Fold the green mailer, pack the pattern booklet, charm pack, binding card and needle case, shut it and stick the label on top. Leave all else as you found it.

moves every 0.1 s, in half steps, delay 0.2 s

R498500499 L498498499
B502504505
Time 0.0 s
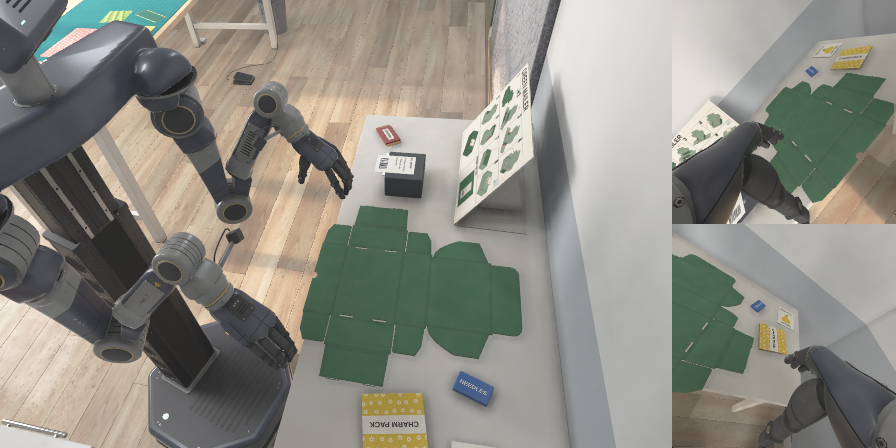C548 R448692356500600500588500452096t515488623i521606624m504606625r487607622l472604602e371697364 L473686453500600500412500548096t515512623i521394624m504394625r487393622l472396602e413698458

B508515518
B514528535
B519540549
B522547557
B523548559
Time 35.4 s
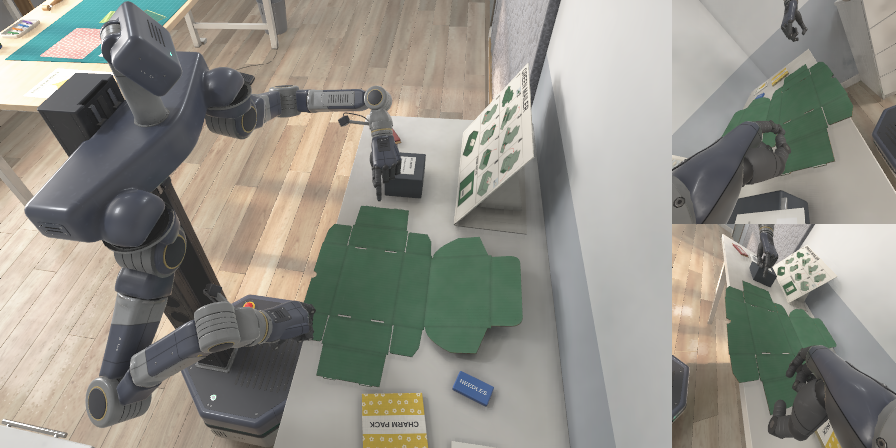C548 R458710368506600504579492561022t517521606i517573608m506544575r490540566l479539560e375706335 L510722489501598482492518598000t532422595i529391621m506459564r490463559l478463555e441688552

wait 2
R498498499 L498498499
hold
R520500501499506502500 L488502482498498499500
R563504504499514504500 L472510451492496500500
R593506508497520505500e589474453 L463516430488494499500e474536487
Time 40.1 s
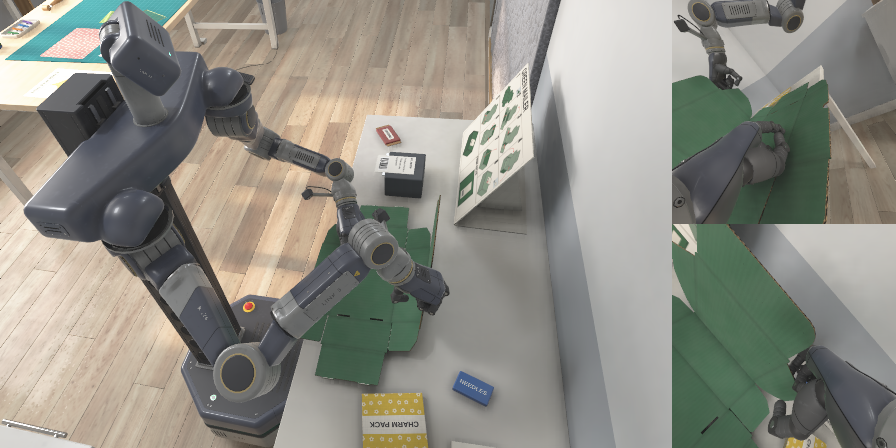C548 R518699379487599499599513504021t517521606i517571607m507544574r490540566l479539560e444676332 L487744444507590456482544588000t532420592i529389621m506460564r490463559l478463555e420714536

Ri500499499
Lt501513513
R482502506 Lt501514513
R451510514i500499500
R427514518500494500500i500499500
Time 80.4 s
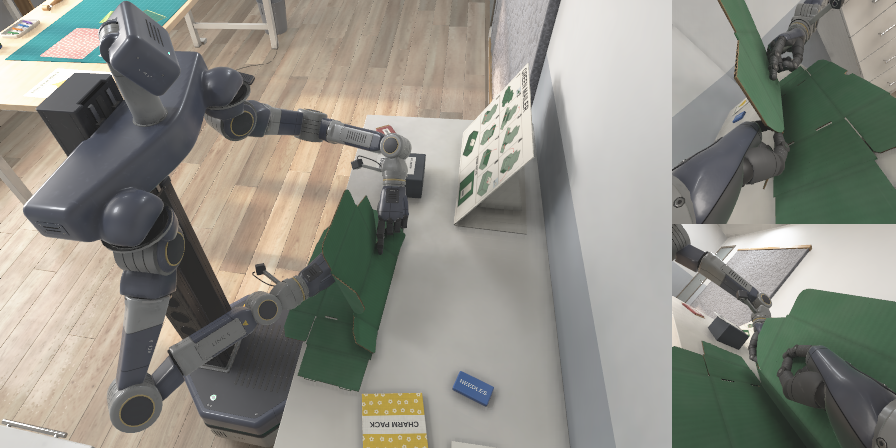C548 R485721419560566544554425539000t533578594i529610621m505540563r490537559l478537554e383708335 L512734452497598482513519597000t532420591i526380617m506459564r490463559l478463555e461698533

Lt501512515i510542509m499501501
Lt501513515i510543509
Rl501501500 Lt501513515
L482548504t501513515
R505500497500502500500 L484542500523516490500t501513516m501500500
R508500492500504500500 L485532496521518483500t501513516i509542508
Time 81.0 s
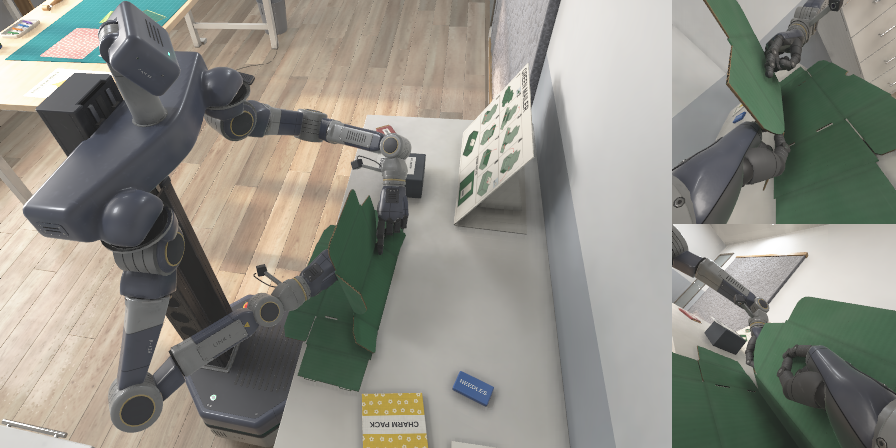C548 R485720419561566545553425539000t533578594i529610621m505540563r490537559l479538554e383708334 L512733452497598481513519597000t532421592i526382618m505460564r490463559l478463555e461698533

R509500490500506500500 L485526496520518480500t501513515i510539507
R508498492500506500500l499500500 L486522496520518480500i510539506
R510498492500504500500 L488522499519516484500t501510511
R517498492500504500500l499500501 L487522501516514488500
R524500494502502499500 L491526504
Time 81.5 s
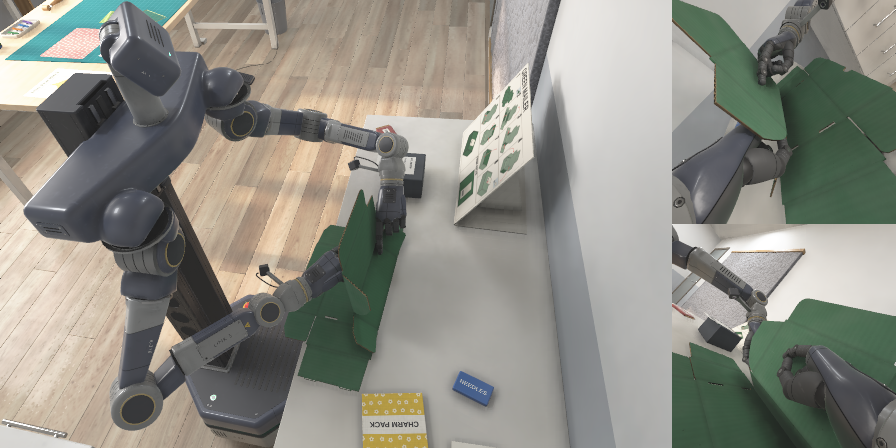C548 R487720417563566542554425537000t533578594i529610621m505540563r490538559l479538554e382709336 L512731450506598482519517597000t533426599i525390621m506460564r490463559l478463555e461698534

R527500493 L491528504516512494500i509530502
R520500495l500500501 Lt497505506i509525501
R507504498i497502500 L490532506t496504505i509523501
R478518505493504511500i497504499 Lt496503504i509522501
R451530512488508522500 Lt495501502i510521501
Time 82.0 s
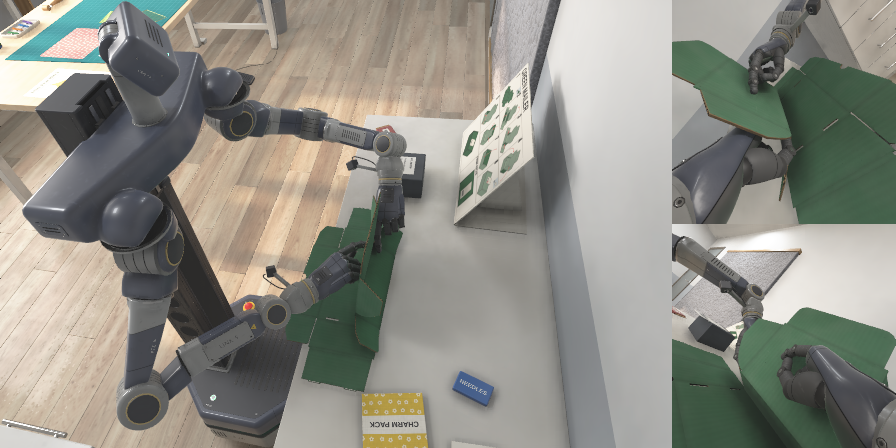C548 R492719415564564542553423535000t533578594i532606622m505540563r490538559l478538554e385710336 L512730449510598483521515597000t538428602i528399624m506460564r490463559l478463555e461698534

R440534517485508525500i496501500 Lt494500501i511519501
R440534515485508527500 Lt494499500i511518502
R456534511484508529500i497501500 Lt493498499i510519502
R473534507484506531500i499500500 Lt493498499i510518502
R484534506483506533500i501499500l500500499 Lt493497498i510517502
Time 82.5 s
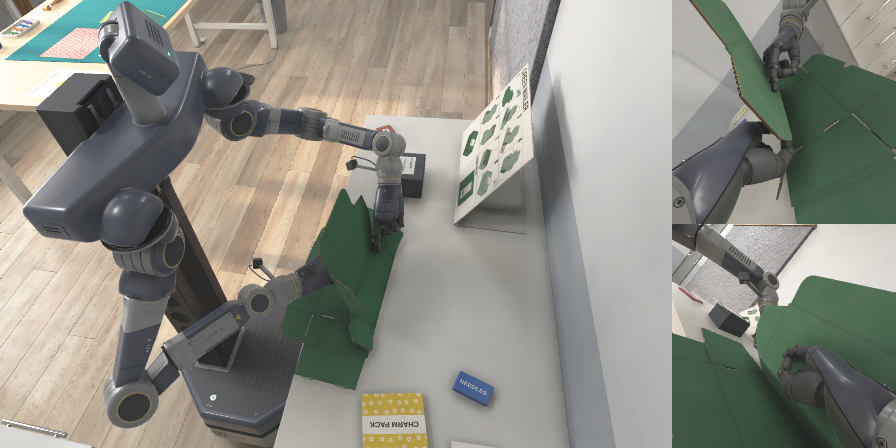C548 R480727418555577532567437539000t533578594i528611621m505540563r490538559l478538555e379709337 L511730449511598483522514597000t536427601i529399624m506460564r490463559l478463555e461698534

R488534505483506533500i502499500 Lt494497497i509516502
R494530509483506533500 Lt495497497
R499526510484506531500 Lt496498497i509515502
R502528509488504524500 Lt497498497i509514502
R500532506494502515500 Lt497499498i509513502
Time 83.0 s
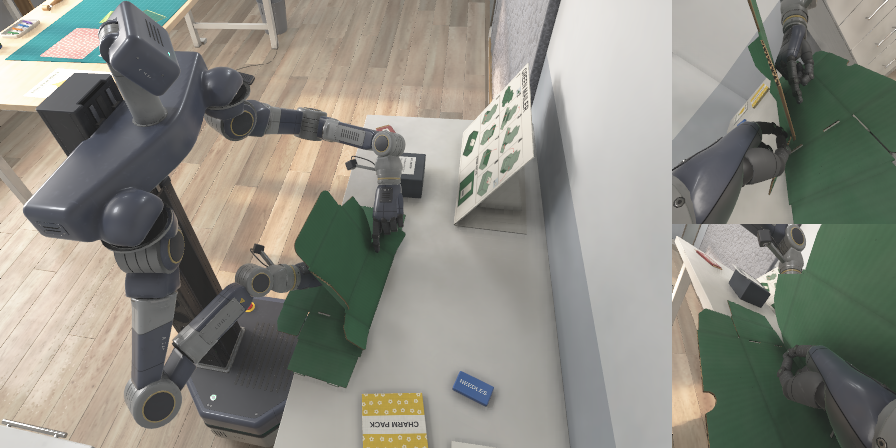C548 R475737419528595514586469541000t533578594i528610621m505540563r490538559l478538554e394714340 L511730450511598483522514596000t532422596i530398624m506460564r490463559l478463555e461698534

R499534502498500508500 Li509511501
R499534498 L496526499512508501500t498501501
R501532496l501499501 L509514496509508513500t498502502i509510501
Ri501494503 L525498492502508523500t499502503i509508501
Ri502492504 L542490489494508521500i508507500
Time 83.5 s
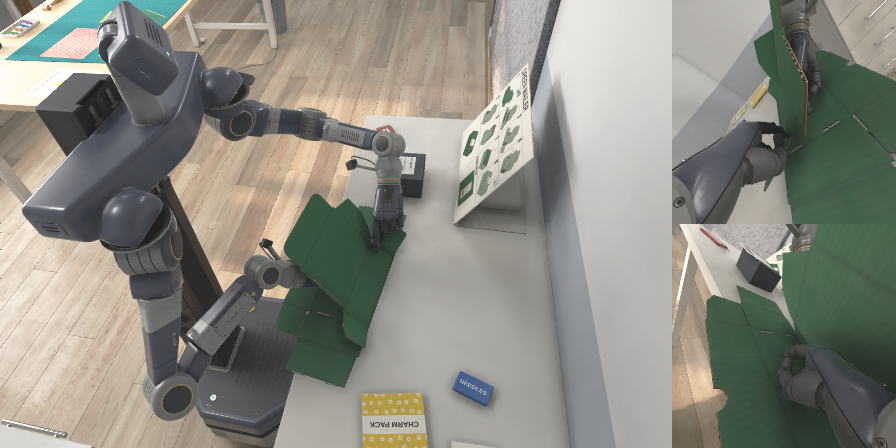C548 R474742420522597511588476541000t533578594i528616618m505540563r490538559l478538554e395715341 L511730450509598484523514596000t531420592i530398624m506460564r490463559l478463555e463697533

R502522499i501490505l500501500 L553488487490506514500t499502503i505503500
Ri501488505 L557496486490500506500t499502503i503499499e540480467
Ri500486506 L557504486491496502500i500499500e533484469
Ri500484506 L557504495493492502500t500503503i499497500e526488474
Ri500483506 L554498508494488500500i498497500e517490484
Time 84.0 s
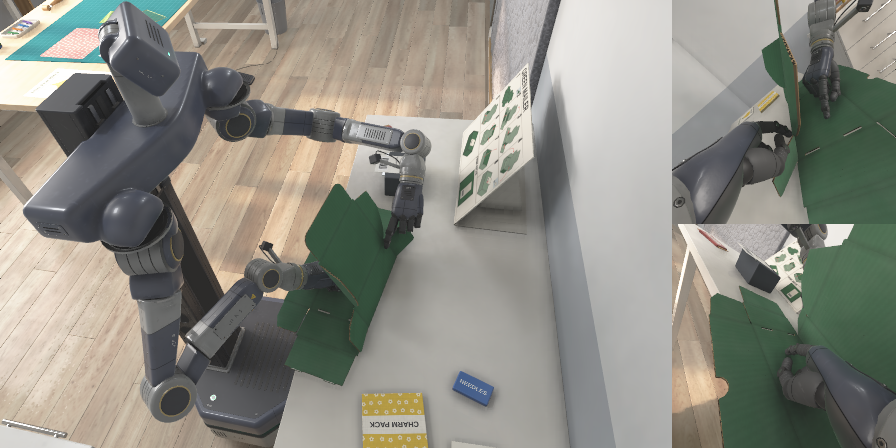C548 R475743420522597512588475541000t533578594i529619618m505540563r490537559l478538555e395715341 L521727446494597475523526594000t531421593i539401624m506460564r490463559l478463555e472693526

Ri500482507 L547488541496484499500t501502502i496493498e500490508
Ri499482507 L538480576498482499500t501499500i494492498e488488530
Ri499481507 L522476595504482499500t501499499i495494498e478486544
Ri499483506 L509472598511482499500i494497499e474484549
Ri500482506 L501470598513484499500t501499499e472478552
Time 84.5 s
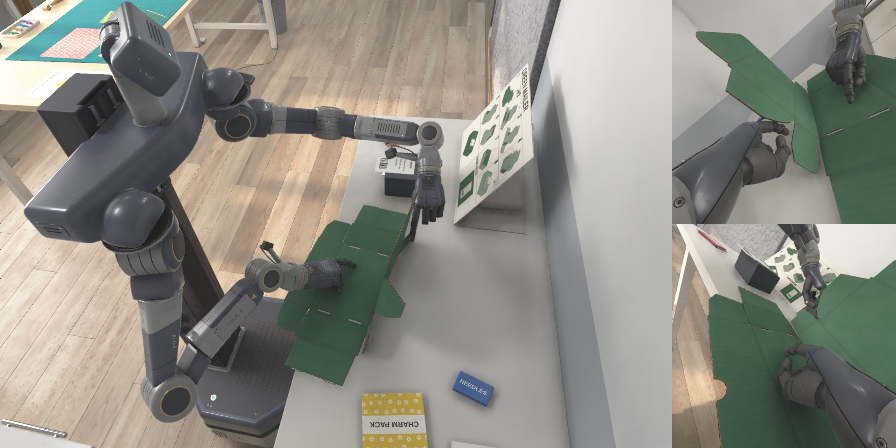C548 R475743421522597512588474541000t533578594i530617618m505540563r490537559l478538555e395715341 L535724457497595470509530595000t532423596i533392622m506460564r490463559l478463555e473689528

L495472590513486499500
Ri499481507 L496484555508492500500
Ri499480507 L498496516504498501500
Ri499479507
Ri499478507
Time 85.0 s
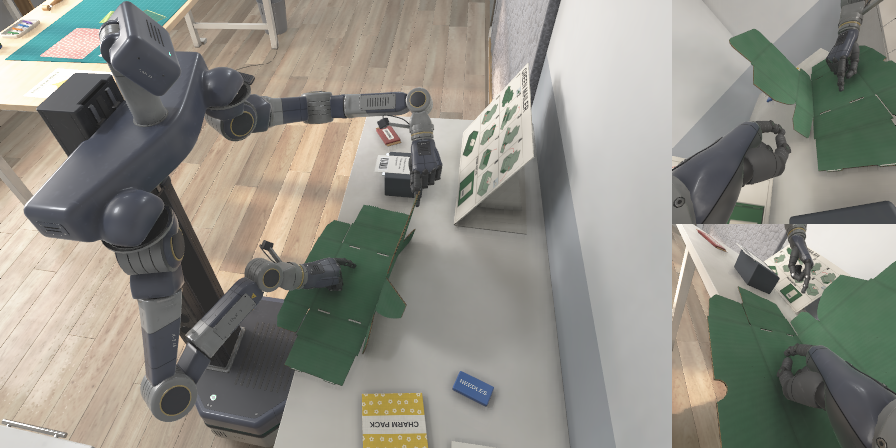C548 R475743421523597512588474541000t533578594i529616619m505540563r490537559l478538555e395715341 L536718478500598479497521598000t533422595i529391621m506460564r490463559l478463555e467686537

Ri499477507
Ri499476507
R492516500491504510500i499475507
R485498509491508510500i499475507
R479484509494512509500i498474507
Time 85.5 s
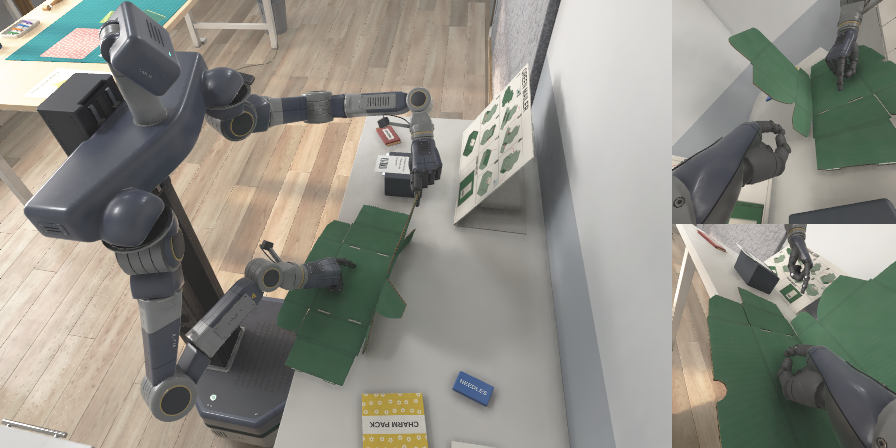C548 R475742421522597512588475539000t533578594i530614619m505540563r490537559l478538555e395716342 L536718478500598479497521598000t533422595i529391621m506460564r490463559l478463555e467686537

R475474502495512505500i498477505
R473470478496508501500
R469468446499506498500i500499500
R465468422502506494500i501516497
R463470415504504493500i501519496
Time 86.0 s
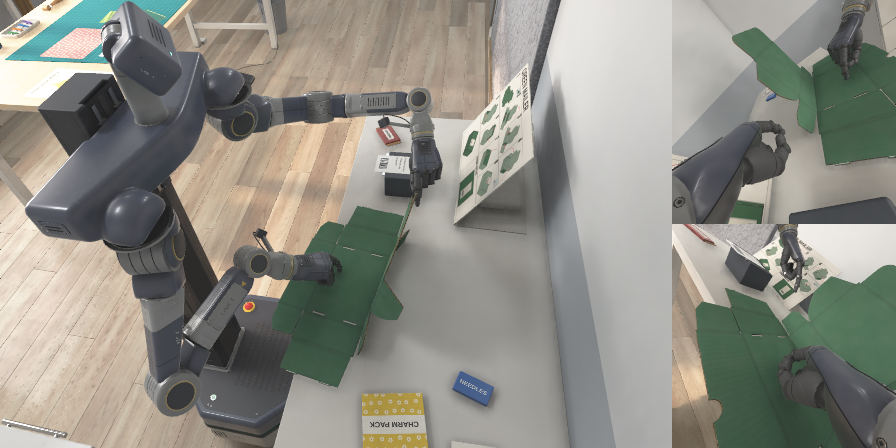C548 R469735416522597507592477532000t533578595i527589626m505540563r490537559l478538555e393715340 L536718478500598479498521598000t533422595i529391621m506460564r490463559l478463555e467686537

R469478438503502495500i501515496e441414435
R482490473i500507497
Ri500503499
hold
hold
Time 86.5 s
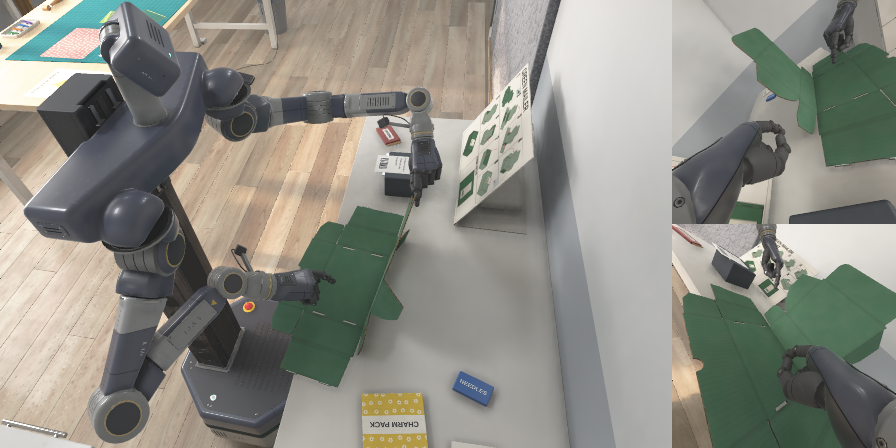C548 R463730403526596509592472529000t533578594i529609621m505540563r490537559l478538555e381698327 L536718478500598479497521598000t533422595i529391621m506460564r490463559l478463555e467686537

L498498499 B496499500
B486495500
B471490501
B459485501
B451483500
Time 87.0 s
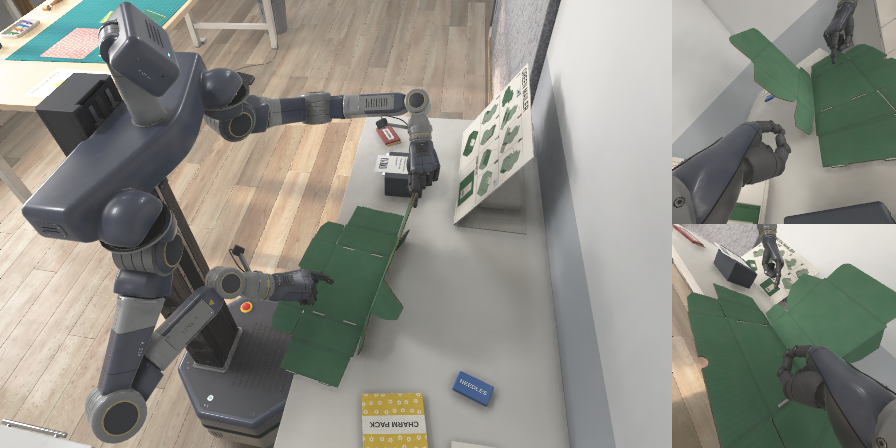C548 R458730403526596508592473529000t533578594i529610622m505540563r490537559l478538555e375698326 L531719477500598479497521598000t533422595i529391621m506460564r490463559l478463555e460686537

B450482500
B454483501
B463487501
B475492500
hold
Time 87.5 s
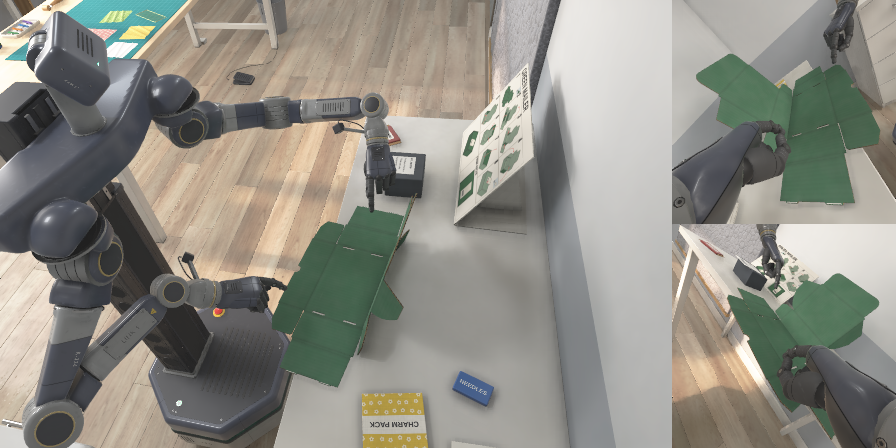C548 R429730399526596509591472529000t533578594i529610622m505540563r490537559l478538555e349699322 L502718474501598480497520598000t533422595i529391621m506460564r490463559l478463555e434686533

hold
hold
hold
hold
hold
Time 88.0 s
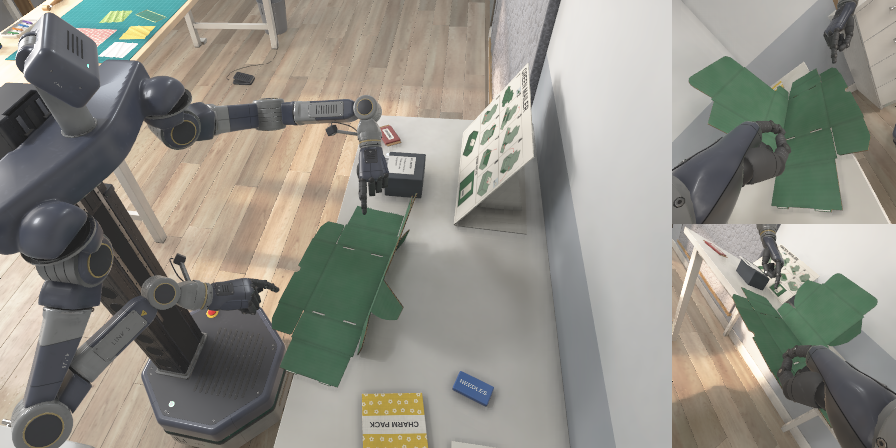C548 R428730399526596508592473529000t533578594i529610622m505540563r490537559l478538555e346699322 L501719474500598479497521598000t533422595i529391621m506460564r490463559l478463555e432686533

hold
hold
hold
hold
R493504486495486503500
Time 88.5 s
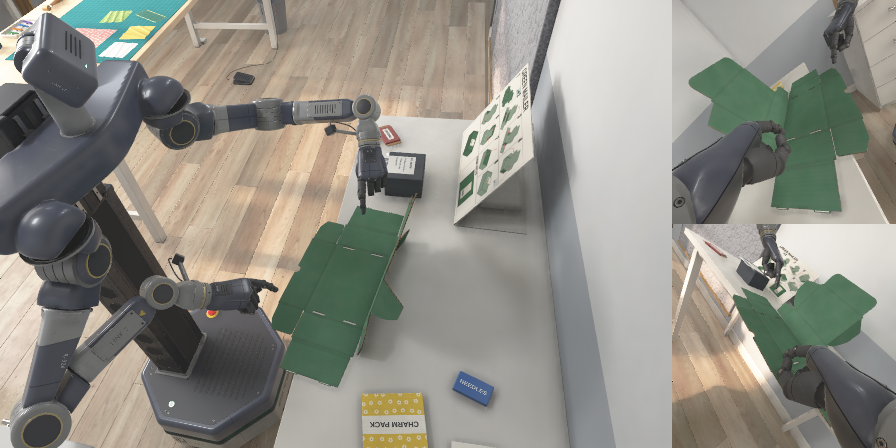C548 R428730399526596509592473529000t533578594i529610622m505540563r490537559l478538555e346698322 L500718474500598479497521598000t533422595i529391621m506460564r490463559l478463555e431686533

R491510471490470508500
R493512465489466510500
R494510467489466510500
R492510469487466509500
R494512469488468507500
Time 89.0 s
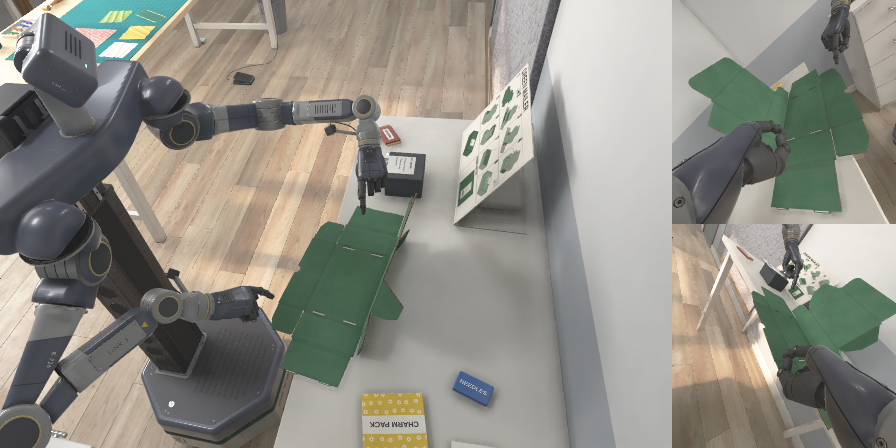C548 R426732393519598506585481550000t533578594i529610622m505540563r490537559l478538555e350682312 L500718474500598480497520598000t533422595i529391621m506460564r490463559l478463555e431686533

R498524477493478504500
R502534484497488503500
R513530491499494502500
R524520494
R533508492
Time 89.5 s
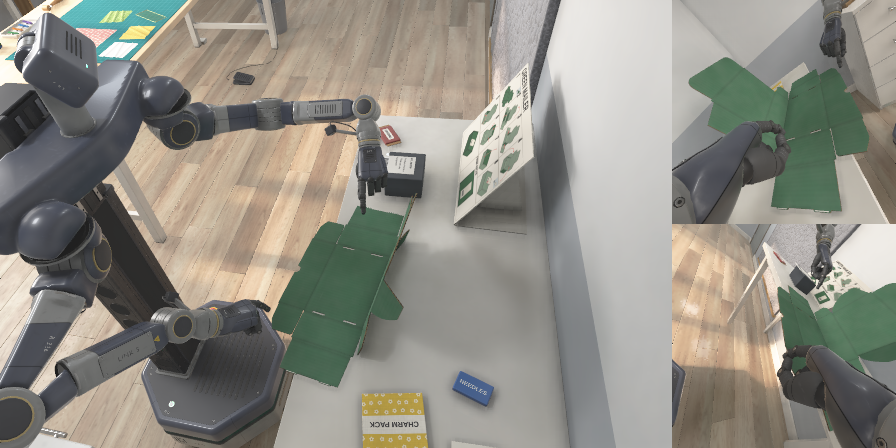C548 R426739387513599502573489568000t533578594i529610622m505540563r490537559l478538555e363658307 L500718474500598479497521598000t533422595i529391621m506460564r490463559l478463555e431686533

R537500491
R537500491
R537500493
R537498491
R533498492 L499500498
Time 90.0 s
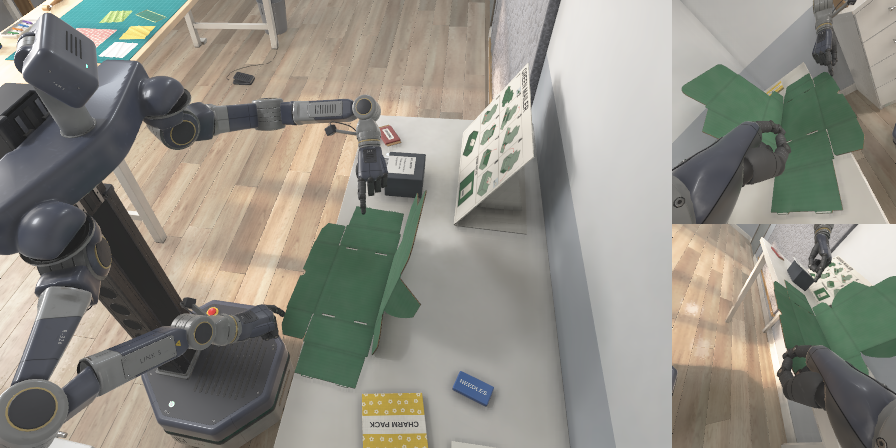C548 R436741384512599502572489568000t533578594i529609622m505540563r490537559l478538555e373655307 L500718474500598480497520598000t533422595i529391621m506460564r490463559l478463555e431686533

R516498496 L501502482502502501500
R496498501 L502506463502506501500
R487498501 L502506455502506499500
R485498502 L502506453502506499500
R486498507498500499500 L502508453502506499500
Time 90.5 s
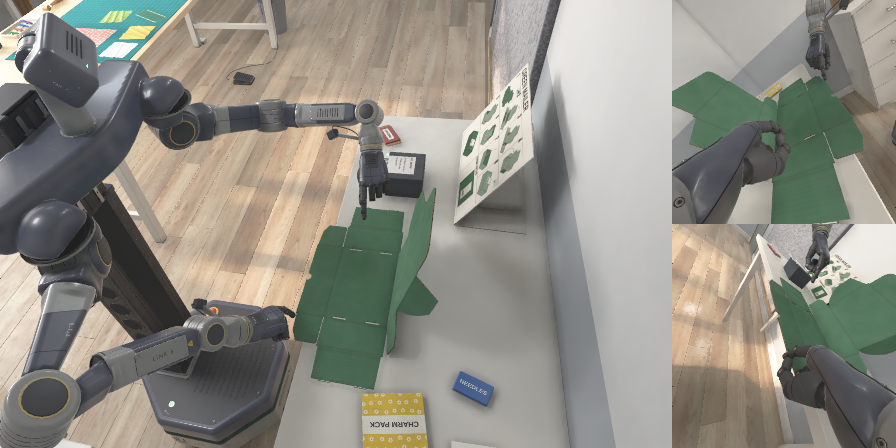C548 R441740383513599502572489568000t533578594i529609622m505540563r490537559l478538555e378652309 L501720467500598481500519598000t533422595i529391621m506460564r490463559l478463555e434686530

R489498511497500497500 L502512453502506499500
R493502527495502488500 L499524448502506501500e522500471
R497504541491504481500 L497534441500508500500e521504466
R502504546489506478500 L496538437501508498500
R504504549490506477500 L496540437500506500500
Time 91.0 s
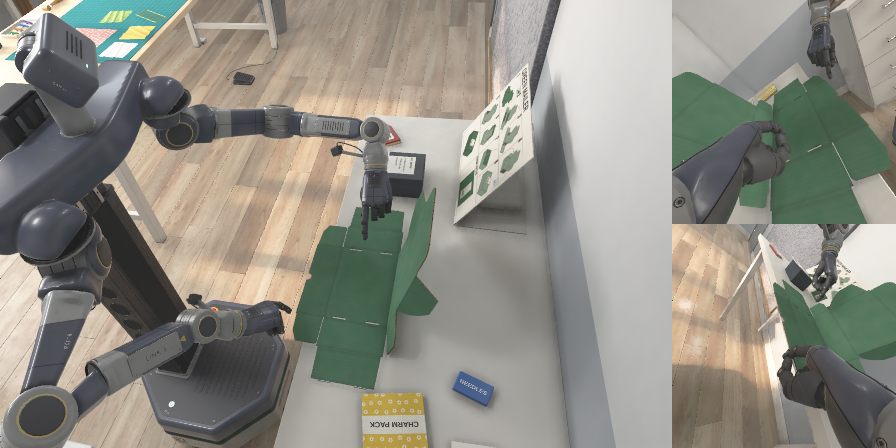C548 R439741388518598499572487568000t533578594i529609622m505540563r490537559l478538555e373661308 L502724454498599483506517598000t533422595i529391621m506460564r490463559l478463555e439686524

R503506551488506476500 L498540437500506500500
R502504548489506478500 L498536444499506498500
R501502529493504486500 L497522466
R499500510 L497506489500502500500
hold
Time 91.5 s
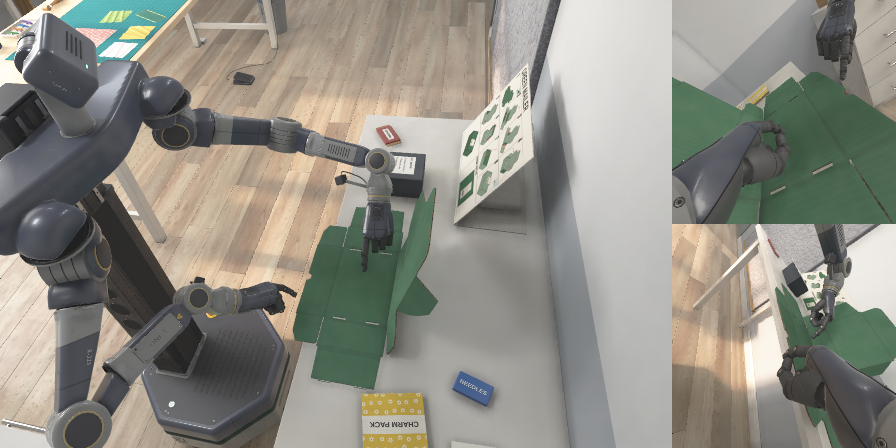C548 R441742400537592488573479565000t533578594i529609622m505540563r490537559l478538555e368694318 L501735438498598483512517598000t533422595i529391621m506460564r490463559l478463555e443689512

hold
R498500499
hold
hold
R496500501 L498496499
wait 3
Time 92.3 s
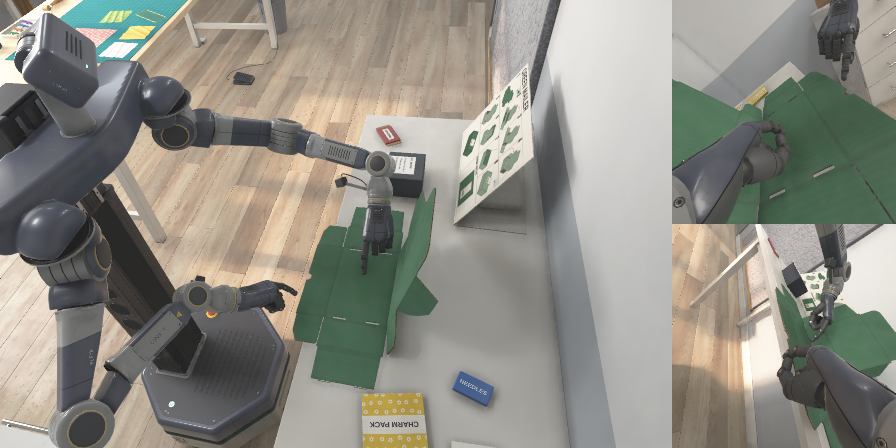C548 R441742400538591487573479565000t533578594i529609622m505540563r490537559l478538555e367697319 L501735437497599483513517598000t533422595i529391621m506460564r490463559l478463555e444690511

R502502501 L498512501
R506506502 L499524504
R507508504 L499530504e499504496
R507508504 L499528502
R508508502 L499526502
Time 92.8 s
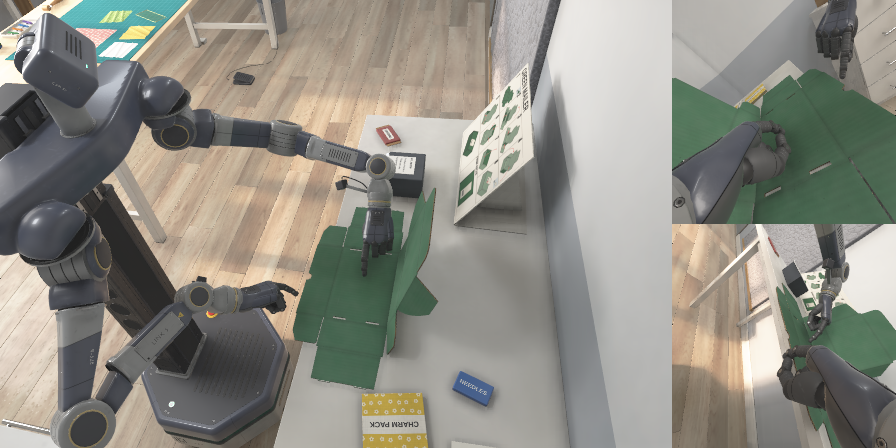C548 R442743401538592487573479565000t533578594i529609622m505540563r490537559l478538555e368698320 L501740438497599483513517598000t533422595i529391621m506460564r490463559l478463555e444691510

R510506503 L498528501
R515502500 L498528501i499502501
R519498497 Li499506503
R518488496 Li499508504
R509480498 Li499509505
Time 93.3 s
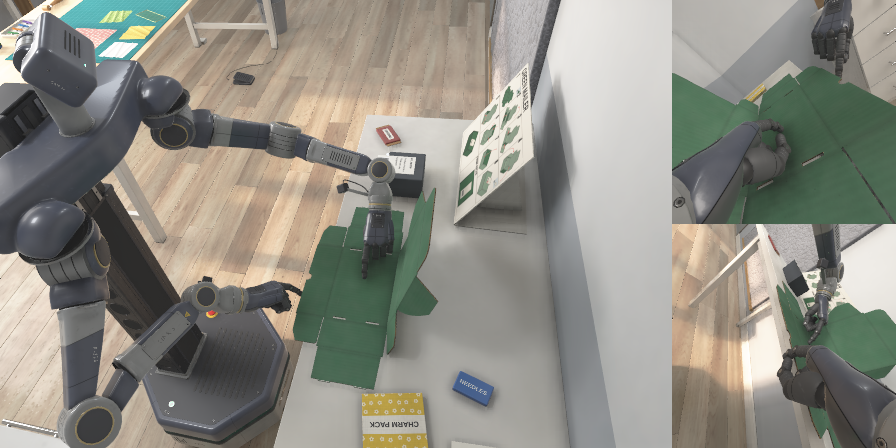C548 R445744401538591487573479565000t533578594i529609622m505540563r490537559l478538555e370698321 L501742439497598479513521597000t533422595i530384618m506460564r490463559l478463555e443692509

R507472498 Li499511505
R509466498i499503499 Li499512505
R513462497 Li499510505
R520458495502502501500i498505498e529474491 Li499513506
R528454495504510501500i497506498e534480497 Li500512505
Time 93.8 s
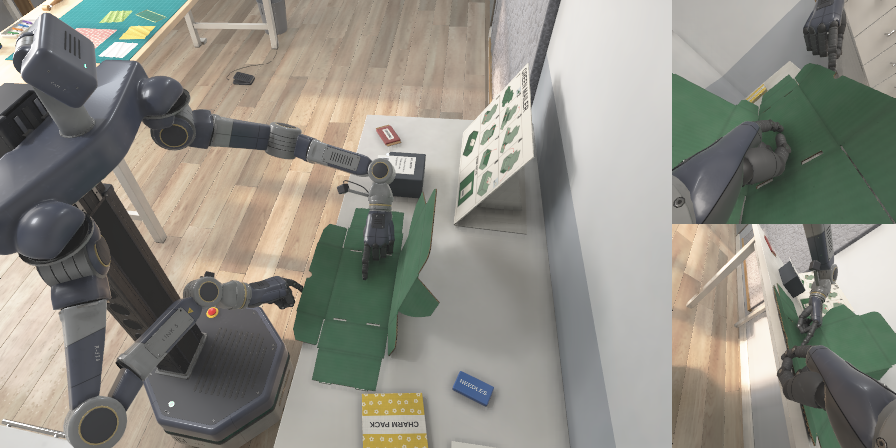C548 R448737401538592487572479566000t533578594i530605623m505540563r490537559l478538555e375694319 L502742438497598479512522597000t533422595i529383618m506460564r490463559l478463555e443692509

R532454496507514504500 L496520499i500516506
R521472497505512503500i497508497 Li500517506
R509490498i497508497 Li500518506
Ri498508497 Li500518506
R502498499i498509496 Li500519506
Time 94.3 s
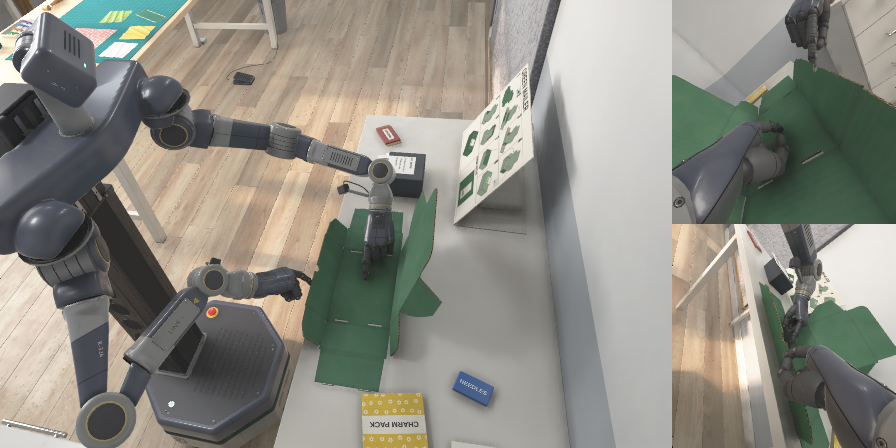C548 R453729400534593488577479560000t533578594i529606623m505540563r490537559l478538555e382691319 L502742437497598478512522597000t533422595i528384619m506460564r490463559l478463555e443692509

hold
Ri499507497 Li501519506
Ri500507497 Li500520506
Li500521506
R510494501506508502500 Li500522506
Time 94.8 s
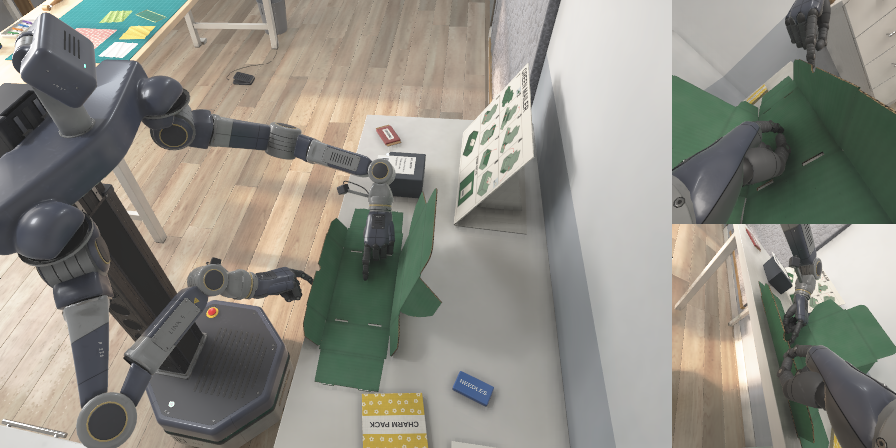C548 R453729400534593487577479560000t533578594i528610621m505540563r490537559l478538555e382691319 L502742437497597478512522597000t533422595i529386620m506460564r490463559l478463555e443692509

R520486503513520506500 Li500522506
R528486503518528509500i500505498 Li500523506
R532490504518530509500
R534496505518532509500i499504499 Li500524506
R534504503518532509500
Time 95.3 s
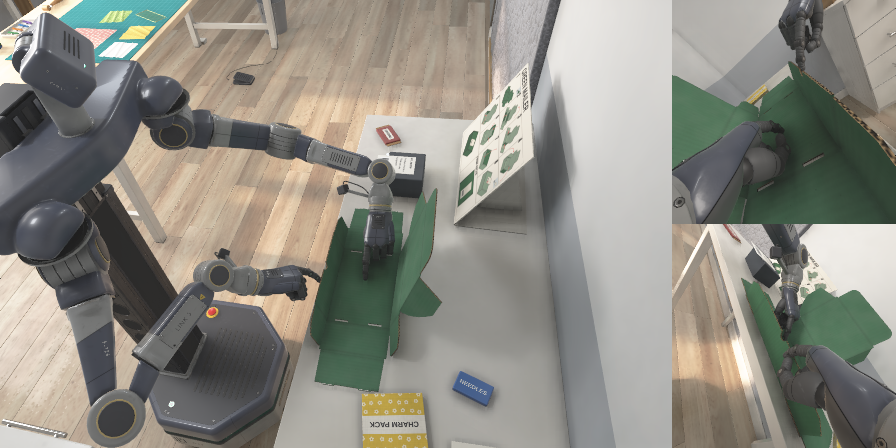C548 R458727401527596493588478543000t533578594i529611621m505540563r490537559l478538555e386696324 L502742437497597478512522597000t533422595i529387620m506460564r490463559l478463555e443692509

R537512502519530507500i498503499 Li500525506
R539520500517526505500
R538526498512518503500e509516519 Li499526507
R535530495504512501500
R525524492i498501499 Li499527507
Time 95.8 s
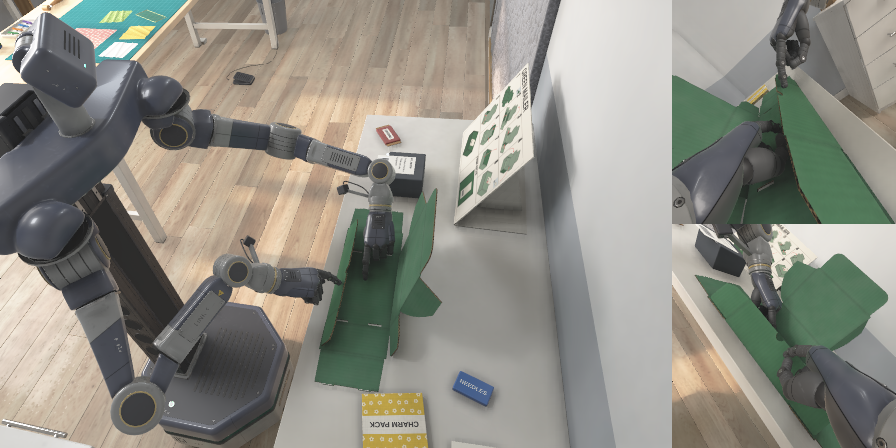C548 R466729402521598503596479520000t533578594i530613620m505540563r490537559l478538555e388703330 L502742437497597478512522597000t533422595i529388620m506460564r490463559l478463555e443692509

R512514495i498501500
R497502495497500503500i497501499
R478484498495496503500i497501500
R467472501491494502500 L497522510
R460468504490494499500 L495516509i499527505
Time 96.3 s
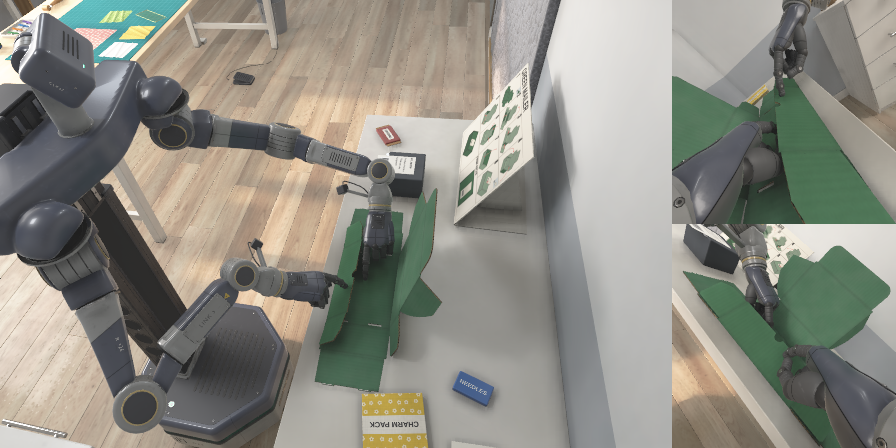C548 R467730402522597503596477519000t533578594i528612620m505540563r490537559l478538555e388703331 L502741437497597478512523597000t533422595i529389621m506460564r490463559l478463555e443692509

R463468509495502497500i499499500 L495502509
R469468515503518495500e509514519 L495486509i499525505
R477470517510524494500e512518526 L495474509509498496500i499521503
R485472510509522496500 L495462509507492498500i498517502
R490474497504512501500i501500500 L491450510504484499500i500501500
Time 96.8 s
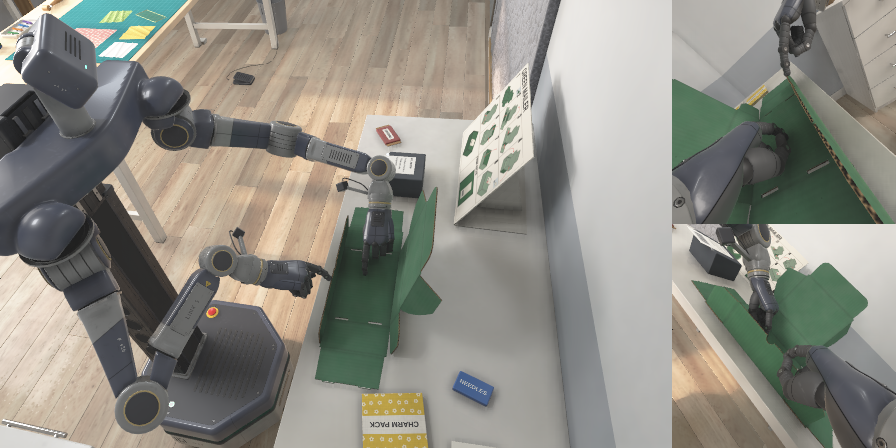C548 R459722404526597500596475514000t533578594i527610621m505540563r490537559l478538555e389704332 L501738437497598481512519597000t533422595i529407625m506460564r490463559l478463555e443691510

R498474483500500506500 L487442511504474499500i501486498e484486545
R505474474500494508500 L486440513504468499500i501482497e481484549
R507476473500494508500 L486440515504468501500i499485497e480484544
R509476473498494508500 L486442515502468501500i500488497e483482539
R509476473498494508500 L486442515502466501500e484478537
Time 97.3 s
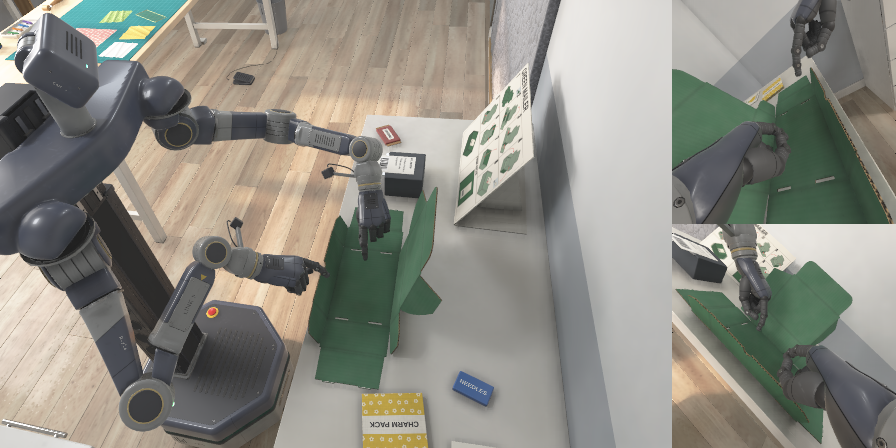C548 R459715401522597502597478508000t533578594i528610621m505540563r490537559l478538555e391703332 L499724441502599485490515598000t533422595i529399624m506460564r490463559l478463555e440688520

R505482481500494506500 L489458510502476501500
R500490492 L493482502500490500500
hold
hold
hold
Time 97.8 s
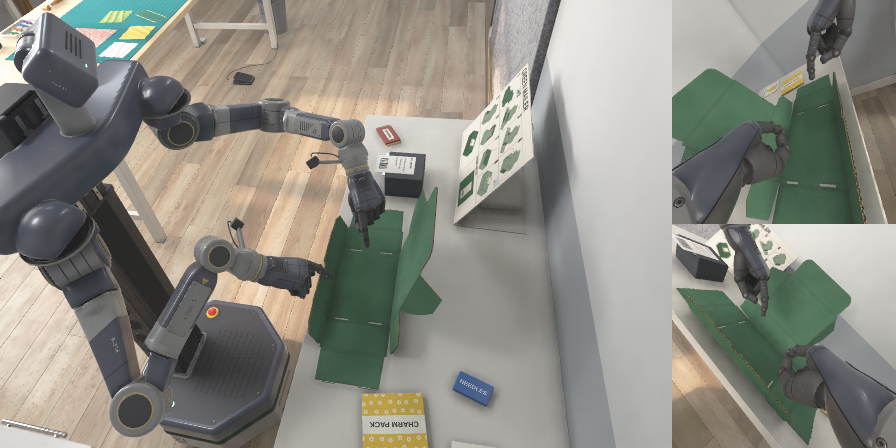C548 R461711396517598502598483513000t533578594i528610621m505540563r490537559l478538555e392698328 L497714443504599486470514594000t533422595i529390622m506460564r490463559l478463555e436684529

hold
R510502478498492499500 L492498492503480503500
R523506454498482501500 L488496482505462503500
R526506443499478502500 L486496476505456503500
R523504444499478502500 L486496476505454503500e511482499
R525504447499480502500 L485496477505454505500e517480492
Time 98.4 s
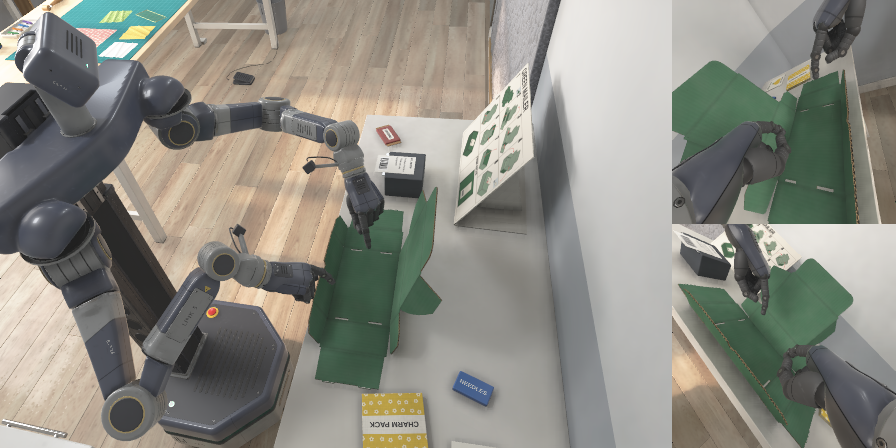C548 R463712392516599502597484519000t533578594i528610621m505540563r490537559l478538555e388697326 L496714442504599489457512589000t533422595i529390622m506460564r490463559l478463555e436683529

R525504447499480502500 L485498479505454505500e521482483
R525504447499478502500 L485498477505454505500e526486474
R525504447499478502500 L487498478505454505500e530488467
R525504447499478502500 L487498478505454503500
R525504447497478503500 L487500480505458503500
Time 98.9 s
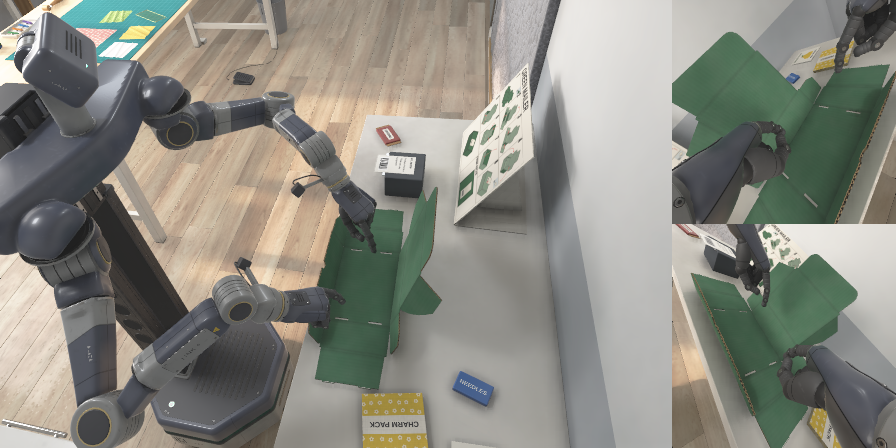C548 R471713375513599505590487541000t533578594i528610621m505540563r490537559l478538555e381691319 L492713435502600496420504559000t533422595i529390622m506460564r490463559l478463555e442678524

R528506443497476503500 L490522485503468503500
R529506439497474503500 L494546492501480502500
R532506434497474503500 L497564497e494526490
R531506438498474501500 L496568499
R518504463500482500500 L498544501500500500500
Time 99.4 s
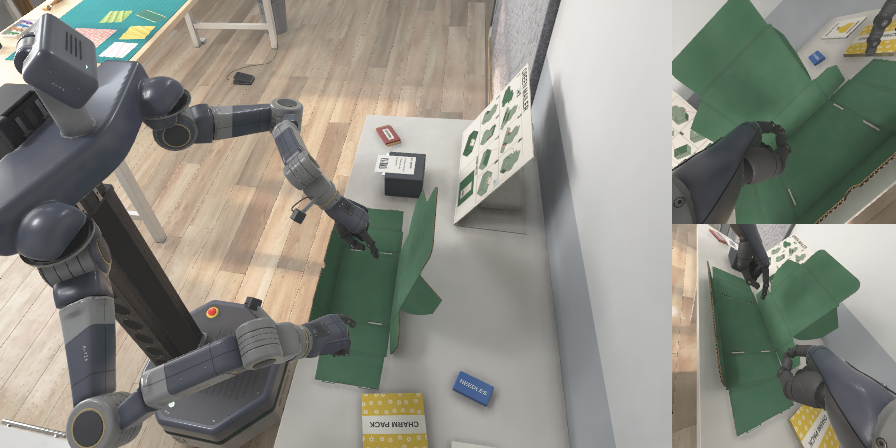C548 R479715358508600506579490561000t533578594i528610621m505540563r490537559l478538555e385687318 L490720431500600500406500533000t533422595i529390622m506460564r490463559l478463555e446681516

R503500488500494500500
hold
hold
R499498502 L498498501
hold
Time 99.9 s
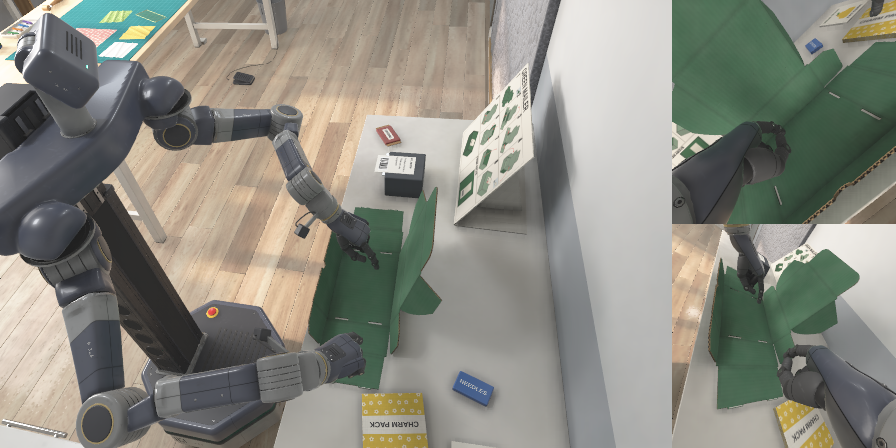C548 R482716351506600506572491569000t533578594i528610621m505540563r490537559l478538555e388685318 L490728431500600500406500533000t533422595i529390622m506460564r490463559l478463555e444684516

L499514502
L499538502
L499548502
L498542501e492516498
L498534501e494512498
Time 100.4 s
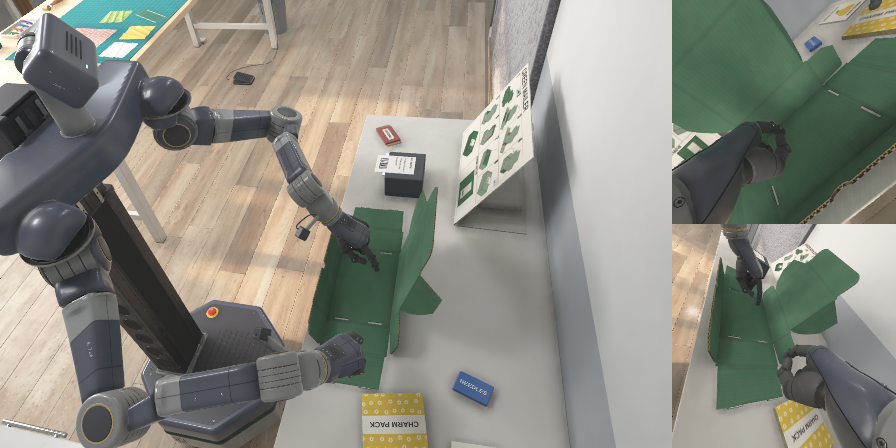C548 R483716351506600506572491569000t533578594i528610621m505540563r490537559l478538555e388685318 L490733431500600500406500533000t533422595i529390622m506460564r490463559l478463555e443687516

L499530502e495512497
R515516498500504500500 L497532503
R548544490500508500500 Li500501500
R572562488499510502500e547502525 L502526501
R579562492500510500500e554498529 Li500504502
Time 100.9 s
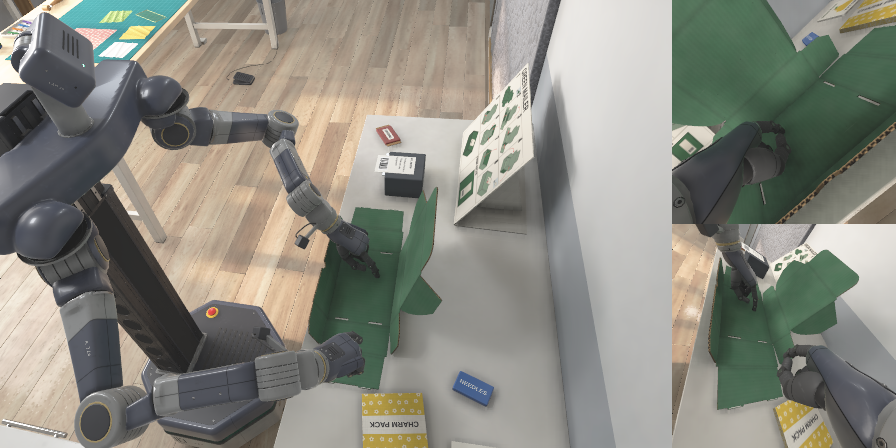C548 R485718351507600506574491567000t533578594i528610621m505540563r490537559l478538555e392686321 L489738431504600498406504533000t533422595i529387620m506460564r490463559l478463555e440690517

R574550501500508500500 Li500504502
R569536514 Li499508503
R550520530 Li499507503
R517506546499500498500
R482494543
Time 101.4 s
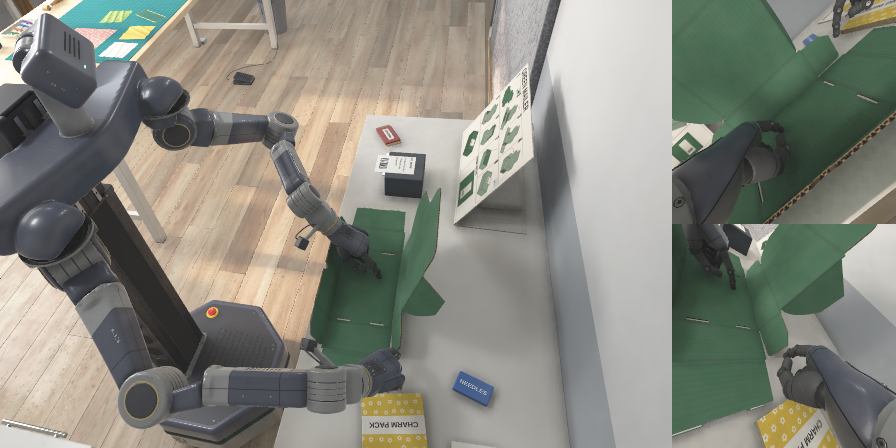C548 R504732352506600506578492562000t533578594i528610621m505540563r490537559l478538555e407685330 L490739431505600497406506533000t533422595i529385619m506460564r490463559l478463555e440690517

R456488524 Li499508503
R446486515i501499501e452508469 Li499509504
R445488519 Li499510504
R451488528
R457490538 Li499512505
